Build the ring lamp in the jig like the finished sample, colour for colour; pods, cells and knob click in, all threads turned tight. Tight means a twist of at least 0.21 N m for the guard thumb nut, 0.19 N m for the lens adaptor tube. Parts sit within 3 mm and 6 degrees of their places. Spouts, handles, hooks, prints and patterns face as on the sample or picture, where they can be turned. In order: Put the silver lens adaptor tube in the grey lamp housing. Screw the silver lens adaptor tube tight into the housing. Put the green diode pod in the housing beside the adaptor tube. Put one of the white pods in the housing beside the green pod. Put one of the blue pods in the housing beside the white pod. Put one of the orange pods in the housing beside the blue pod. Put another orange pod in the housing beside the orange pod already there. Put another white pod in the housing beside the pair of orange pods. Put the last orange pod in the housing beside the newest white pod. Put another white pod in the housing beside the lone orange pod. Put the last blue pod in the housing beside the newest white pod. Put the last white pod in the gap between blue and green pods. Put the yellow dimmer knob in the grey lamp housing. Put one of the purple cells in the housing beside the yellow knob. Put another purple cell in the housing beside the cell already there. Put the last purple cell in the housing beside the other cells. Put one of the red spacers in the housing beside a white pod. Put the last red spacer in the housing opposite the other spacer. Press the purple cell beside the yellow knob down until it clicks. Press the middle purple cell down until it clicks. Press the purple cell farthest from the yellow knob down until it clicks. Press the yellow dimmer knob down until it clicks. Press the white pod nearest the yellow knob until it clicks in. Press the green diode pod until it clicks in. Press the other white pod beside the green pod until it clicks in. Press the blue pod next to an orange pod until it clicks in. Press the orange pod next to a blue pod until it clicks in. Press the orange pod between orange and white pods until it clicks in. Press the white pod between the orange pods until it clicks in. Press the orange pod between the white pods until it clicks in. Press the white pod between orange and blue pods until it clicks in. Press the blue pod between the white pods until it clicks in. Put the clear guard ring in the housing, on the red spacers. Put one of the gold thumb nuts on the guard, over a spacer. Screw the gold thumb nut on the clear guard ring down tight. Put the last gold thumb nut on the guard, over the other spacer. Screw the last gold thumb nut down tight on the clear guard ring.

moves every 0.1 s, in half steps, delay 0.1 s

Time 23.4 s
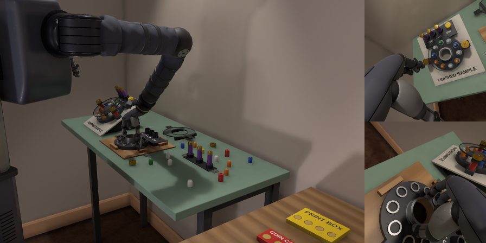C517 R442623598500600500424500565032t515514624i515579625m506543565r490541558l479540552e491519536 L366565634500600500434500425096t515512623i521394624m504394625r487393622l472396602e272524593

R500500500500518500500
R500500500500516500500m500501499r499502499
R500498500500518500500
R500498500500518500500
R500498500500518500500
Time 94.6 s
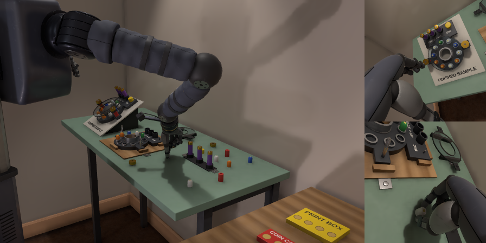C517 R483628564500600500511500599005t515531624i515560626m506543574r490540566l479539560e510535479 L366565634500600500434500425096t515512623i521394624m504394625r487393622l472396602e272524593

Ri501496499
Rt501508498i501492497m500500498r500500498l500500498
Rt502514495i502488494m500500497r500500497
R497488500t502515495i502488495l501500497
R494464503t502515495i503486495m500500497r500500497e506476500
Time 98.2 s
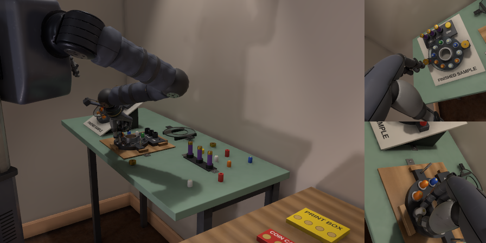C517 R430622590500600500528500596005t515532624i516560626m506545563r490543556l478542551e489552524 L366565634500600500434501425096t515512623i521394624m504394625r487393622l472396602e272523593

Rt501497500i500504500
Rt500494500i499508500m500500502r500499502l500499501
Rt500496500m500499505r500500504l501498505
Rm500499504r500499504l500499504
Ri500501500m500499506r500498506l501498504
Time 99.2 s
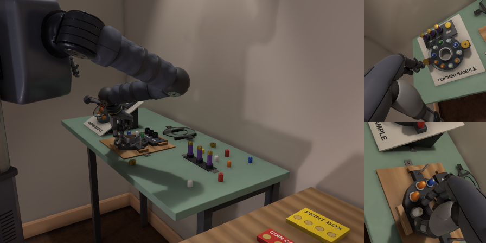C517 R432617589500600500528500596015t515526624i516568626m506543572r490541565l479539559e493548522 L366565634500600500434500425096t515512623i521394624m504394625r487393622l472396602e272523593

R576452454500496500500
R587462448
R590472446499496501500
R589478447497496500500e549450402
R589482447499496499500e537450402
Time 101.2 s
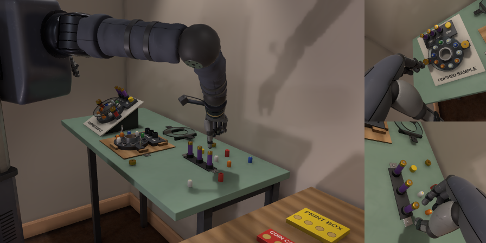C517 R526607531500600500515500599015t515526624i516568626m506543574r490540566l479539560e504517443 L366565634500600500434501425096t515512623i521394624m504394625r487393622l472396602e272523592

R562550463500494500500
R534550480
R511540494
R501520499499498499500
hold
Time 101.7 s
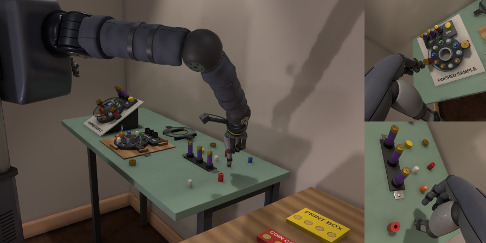C517 R537619525500600500512500599015t515526624i516568626m506543574r490540566l479539560e506520448 L366565634500600500434500425096t515512623i521394624m504394625r487393622l472396602e272523592

hold
hold
R503498523e510500521
R507496549e514500539
R510494575e519506558
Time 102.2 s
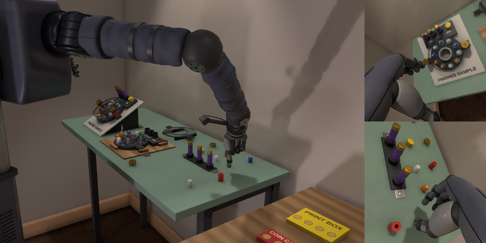C517 R537619528500600500511500599015t515526624i516568626m506543574r490540566l479539560e508520452 L366565634500600500434501425096t515512623i521394624m504394625r487393622l472396602e272523593

R511498583e517506565
R509500573
R506504551
R503504525
hold
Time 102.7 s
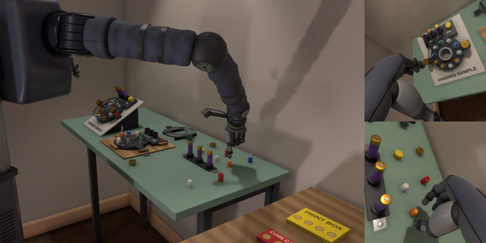C517 R540619545500600499511501599015t515526624i516568626m506543574r490540566l479539560e511522466 L366565634500600500434500425096t515512623i521394624m504394625r487393622l472396602e272523593

R499500499
hold
R500502500
R500518500
R499534499
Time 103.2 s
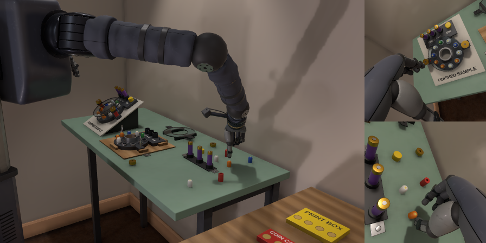C517 R540619545500600500511500599015t515526624i516568626m506543574r490540566l479539560e511523466 L366565634500600500434501425096t515512623i521394624m504394625r487393622l472396602e272523593

R500536497
R500530500
R500522500
R500516500
R500508500
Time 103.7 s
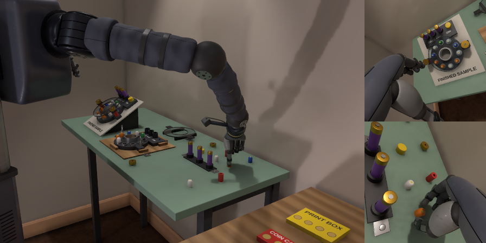C517 R540627545500600500511500599015t515526624i516568626m506543574r490540566l479539560e511528468 L366565634500600500434500425096t515512623i521394624m504394625r487393622l472396602e272523593

hold
hold
Rt500504500i500494499
Rt500505500
Ri500494500
Rt500504500i500496500
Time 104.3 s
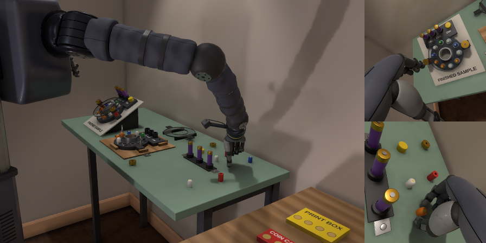C517 R540628545500600500511500599009t515529624i516563625m506543574r490540566l479539560e511528468 L366565634500600500434500425096t515512623i521394624m504394625r487393622l472396602e272523593

Rt500504500i500496500
Rt499504500i500495500
Rt500501500i500499500
Rt500505498i501494498m500500499r500500499l500501499
Rt501511496i502489495m500500497r500500497l501500497
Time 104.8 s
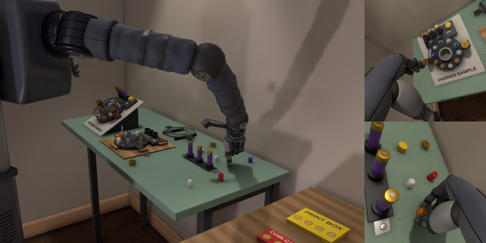C517 R540628545500600500511500599005t515532625i516560626m506543574r490540566l479539560e511528468 L366565634500600500434501425096t515512623i521394624m504394625r487393622l472396602e272523593

Rt501514495i502487495
R500496500m500500497r500500497l501501497
R496476501m500500497r500500497l501500497
R490452504501498501500i502487496m500500497l500500498
R473432510501496501500m500500497r500500497l500500498e503446480
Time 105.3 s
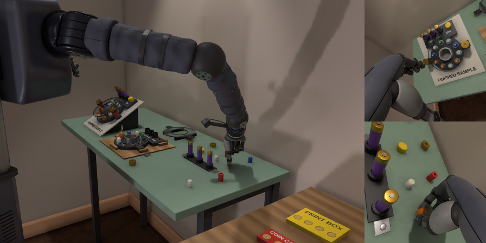C517 R539625545500600500511500599003t515533624i516559625m506544570r490540562l479539555e511525467 L366565634500600500434500425096t515512623i521394624m504394625r487393622l472396602e272523593

R455424514500494500500e501446476
R438430523500492500500m500500497r500501497l500501498e498462476
R425444527499492501500e497482480
R420456530500492500500e497492486
R415466532500492500500m500500497r500501498l500501499
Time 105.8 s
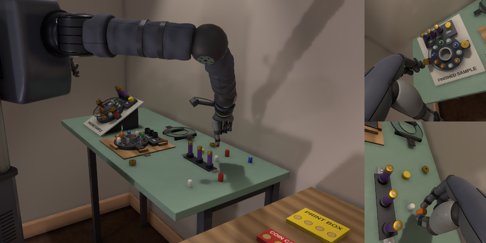C517 R524607551500600500504500600003t515533624i516559625m507544566r490541558l479540553e511516461 L366565634500600500434500425096t515512623i521394624m504394625r487393622l472396602e272523592

R411474533500494500500
R408478533500494500500
R408486533499492501500m500501499r499501499l500501499
R407490535499492501500
R407494535501492501500
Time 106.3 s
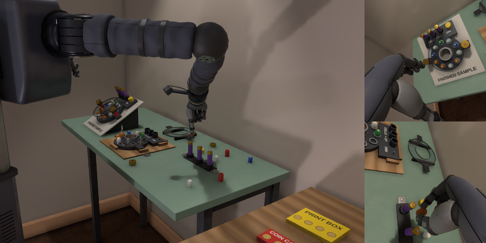C517 R500602560500600500497500600003t515533624i516559625m507544563r490542556l478542551e512517467 L366565634500600500434501425096t515512623i521394624m504394625r487393622l472396602e272523593

R407498535501492501500
R407502535500492500500e503516559
R407504535500492500500e500516568
R408508533500492500500e498520568
R408512533500494500500
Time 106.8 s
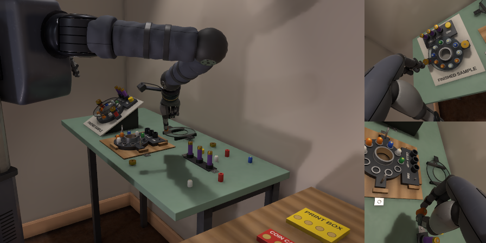C517 R475602570500600500490500599003t515533624i516559625m507545563r490543556l478542551e513521483 L366565634500600500434501425096t515512623i521394624m504394625r487393622l472396602e272524593

R408516533501494501500
R410520532501492501500
R413524532500492500500
R413530532500492500500e472536579
R415540532500492500500
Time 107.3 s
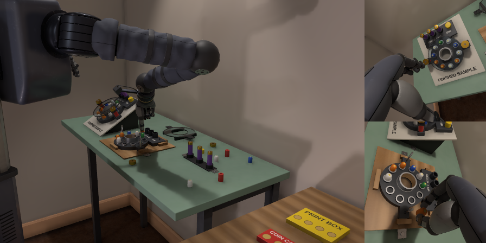C517 R451607579500600500483500599003t515533624i516559625m507545563r490543556l478542551e508531503 L366565634500600500434500425096t515512623i521394624m504394625r487393622l472396602e272524593

R425546527500492500500
R448548519500492500500
R472542509500494500500
R489526503
R497508500501498501500
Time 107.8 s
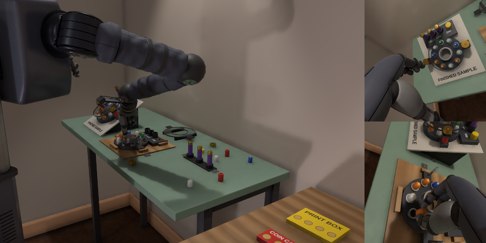C517 R437618585500600499477501597003t515533624i516559625m507545563r490543556l478542551e501541514 L366565634500600500434501425096t515512623i521394624m504394625r487393622l472396602e272524593

hold
hold
R500506497504500499500
R500512497507500499500
R500516497506500500500
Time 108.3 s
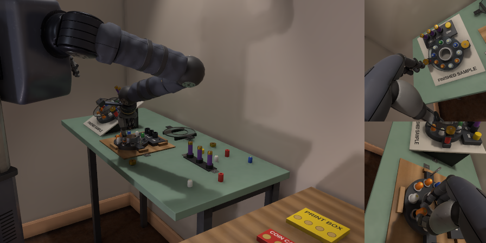C517 R437620585500600502476498597003t515533624i516559625m507545563r490543556l478542551e501543512 L366565634500600500434500425096t515512623i521394624m504394625r487393622l472396602e272524593

R500516500
R500510500
R500504500t502512497
hold
hold
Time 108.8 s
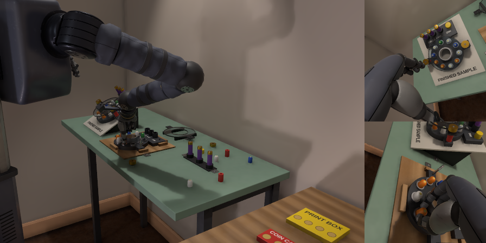C517 R437622585500600504476496597003t516533624i516559625m507545563r490543556l478542551e500545511 L366565634500600500434500425096t515512623i521394624m504394625r487393622l472396602e272524593

Rt501510497i502490496
Rt500503499i500497499
Rt500499500i500501500
Rt500498500i500502500
Rt500497500i500503500
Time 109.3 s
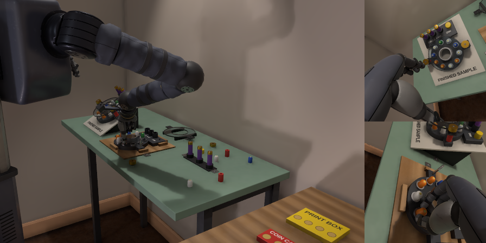C517 R437622585500600504476496597006t516532624i516560625m507545563r490543556l478542551e500544511 L366565634500600500434500425096t515512623i521394624m504394625r487393622l472396602e272524593

Rt500496500i500504500
Rt499495500i499506500m500500502r500500503l501498502
Ri499505500m500499507r500499504l500499503
Rm500499505r500498507l501498506
Rm500498505r500499504l500499504
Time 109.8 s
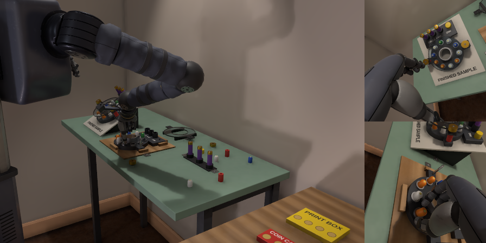C517 R437622585500600504476496597014t515526624i515567625m507544567r490542559l478541553e500544511 L366565634500600500434500425096t515512623i521394624m504394625r487393622l472396602e272524593

R501496499m500499504r500501503
R511478497r500500502l500500502
R524458493500502500500r500500502e521462487
R549450484499506501500m499501502e531450469
R573454477499508501500r500500502l501500501e536448446
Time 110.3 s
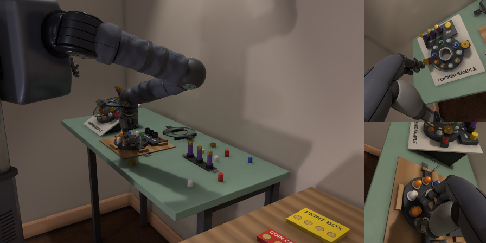C517 R440616583500600504477496597014t515526624i515568625m507543572r490541564l478539558e504538508 L366565634500600500434500425096t515512623i521394624m504394625r487393622l472396602e272524593

R586462473499508501500r500499501l501500501e535452433
R590470471500508500500m500501501r500499501e529452433
R593476471499510499500l500500501
R595482472499510499500
R595486470499508501500m500500501
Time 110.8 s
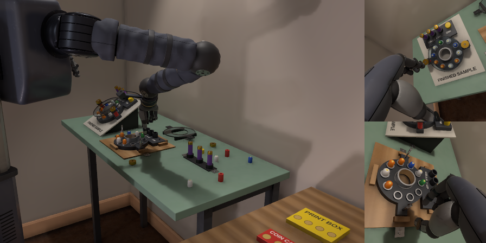C517 R464608576500600503486497599015t515526624i515568625m506544574r490540566l479539559e512526489 L366565634500600500434500425096t515512623i521394624m504394625r487393622l472396602e272524593

R596490468499508501500
R597492470499510499500
R596496471499510499500e503470455
R595500472499510501500e501470462
R595502472499508501500e500476466
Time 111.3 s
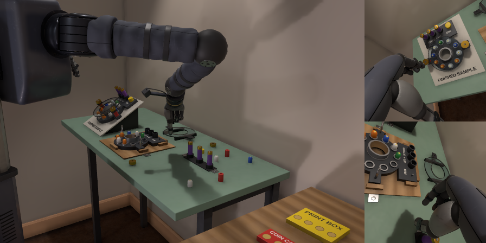C517 R490606567500600502494498600015t515526624i515568625m506543574r490540566l478539560e513518475 L366565634500600500434501425096t515512623i521394624m504394625r487393622l472396602e272523592

R595506470499508499500e498486467
R596508468499510499500e497496469
R595514470499510499500e496510470
R593522471499508499500e497516483
R589534472499508501500
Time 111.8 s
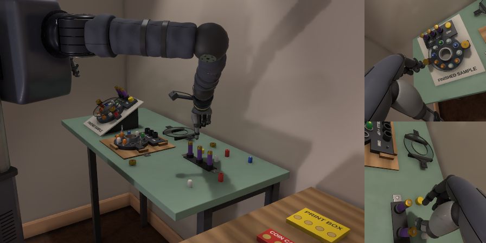C517 R515608559500600501503499600015t515526624i515568625m506543574r490540566l478539560e512518467 L366565634500600500434501425096t515512623i521394624m504394625r487393622l472396602e272523592

R582540474500510500500
R556544483499510499500
R531542491499508499500
R511526497
R504508499
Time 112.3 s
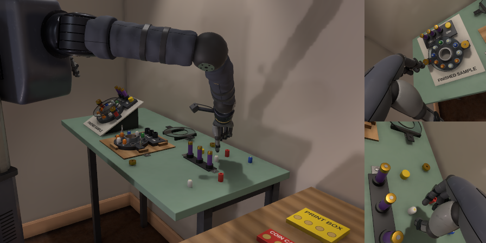C517 R530619554500600500510500599015t515526624i515568625m506543574r490540566l478539560e512523469 L366565634500600500434501425096t515512623i521394624m504394625r487393622l472396602e272523592

hold
hold
R496510507
R494522514
R493528516
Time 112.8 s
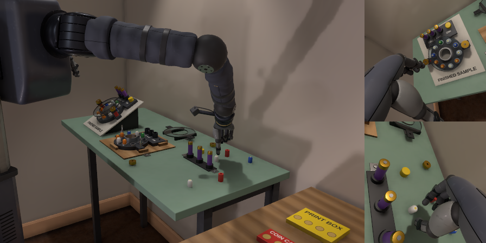C517 R530621555500600500510500599015t515526624i515568625m506543574r490540566l478539560e512524471 L366565634500600500434501425096t515512623i521394624m504394625r487393622l472396602e272523593

R494526514
R496528507
R499526501500502500500
R499518499
hold
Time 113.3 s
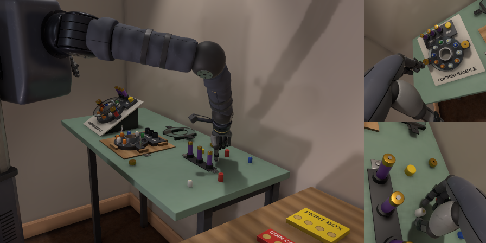C517 R529628557500600500511500599015t515526624i515568625m506543574r490540566l478539560e512528475 L366565634500600500434501425096t515512623i521394624m504394625r487393622l472396602e272523593

hold
hold
Rt500505500i500495500
hold
Ri500495500
Rt500504500i501494500
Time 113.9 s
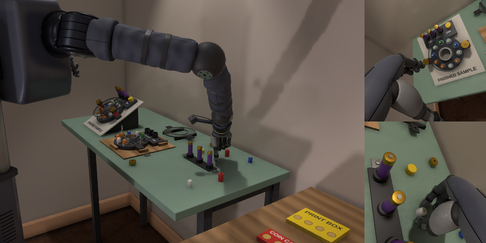C517 R529628557500600500511500599008t515530624i515563626m506543574r490540566l478539560e512528475 L366565634500600500434500425096t515512623i521394624m504394625r487393622l472396602e272523593

Ri501495500
Rt500504500i501494500
Rt500502499i500497499
Rt501507498i501493497m500500498r500500499l501500499
Rt501511496i501489495m500500497r500500497l501500497
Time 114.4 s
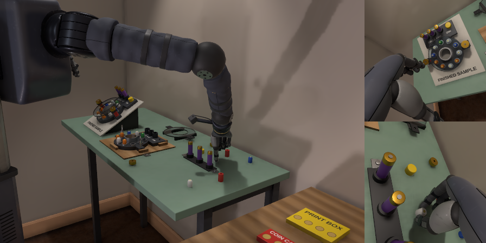C517 R529628557500600500511500599004t515532624i516559625m506544574r490540566l479539559e512528475 L366565634500600500434501425096t515512623i521394624m504394625r487393622l472396602e272523593

Rt501513496i502488496
R500486500m500500497r500500497l501500497
R500462500m500500497r500500497l501500498
R486440506t502513496i502488496m500500497l500500498e506452489
R460428512500502500500m500500497r500500497l500500498e506442489
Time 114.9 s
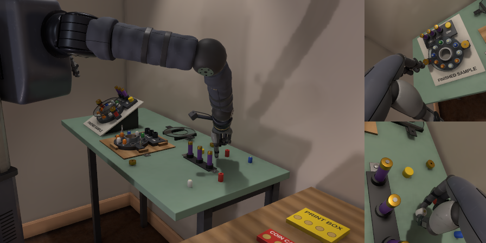C517 R528621557500600500511500599003t515533624i516558625m506544569r490540561l479540555e512523473 L366565634500600500434500425096t515512623i521394624m504394625r487393622l472396602e272524593

R438432520500504500500i502487495m500500497l500500498e501466482
R421446523499506501500m500500497r500501497l500501498e498492482
R414458525499506501500m500500497l500501498e499504493
R411466530500504500500e501502507
R408474530500504500500i502488496m500500497r500501498l500501498
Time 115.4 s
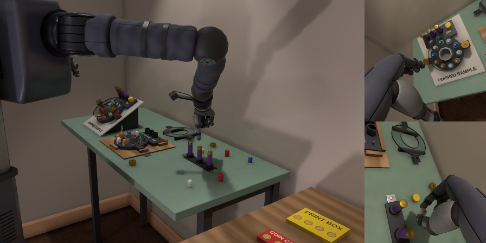C517 R508607564500600500515500599003t515533624i516558625m506544565r490541558l478541552e512519471 L366565634500600500434500425096t515512623i521394624m504394625r487393622l472396602e272524593

R404478532500506500500
R404482532
R403486530501504501500m500501499r499502499
R404490529501504501500
R404494529500506500500e493520569
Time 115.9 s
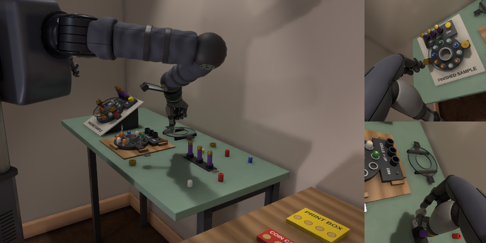C517 R482602572500600500519500598004t515533624i516558625m507545563r490543556l478541551e512524482 L366565634500600500434501425096t515512623i521394624m504394625r487393622l472396602e272524593

R404498532e488522581
R404504532500504500500e484526582
R403512530499504501500
R404518529500504500500
R415534526500504500500
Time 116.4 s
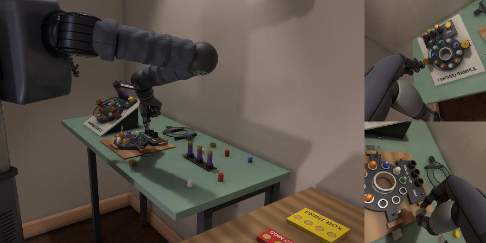C517 R456604581500600500524500597004t515533624i516558625m507545562r489543556l478541551e507532504 L366565634500600500434500425096t515512623i521394624m504394625r487393622l472396602e272524593

R428554522500506500500e459550567
R452564514
R477558506500504500500
R497540500501504501500
R501518499
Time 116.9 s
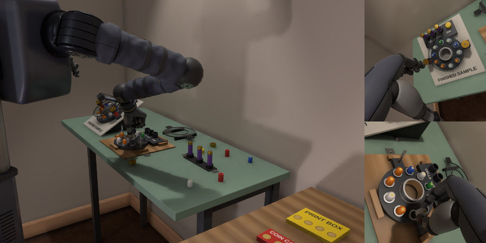C517 R446618585500600500528500596004t515533624i516558625m507545562r489543556l478541551e500543514 L366565634500600500434500425096t515512623i521394624m504394625r487393622l472396602e272523593

R501504499
hold
hold
R500506500
R500512500
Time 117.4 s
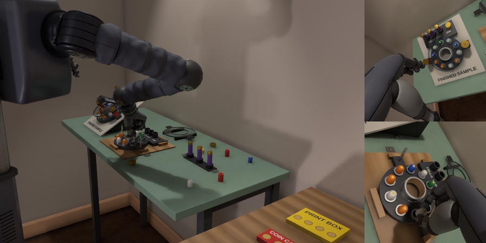C517 R446619585500600500528500596004t515533624i516558625m507545562r489543556l478541551e500544513 L366565634500600500434500425096t515512623i521394624m504394625r487393622l472396602e272523592

R500516500
R500518500
hold
R500504500
hold
